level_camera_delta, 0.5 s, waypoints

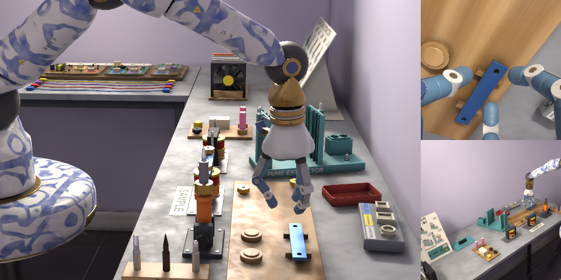R 142 448 1003, 6 100 0, 100 -6 -6, 41, tips 0 -29 146, 24 14 147, -25 14 147. Camera 525, 0 31 95, 100 0 0

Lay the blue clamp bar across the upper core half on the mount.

R517528447500500508499i500500500m500500500
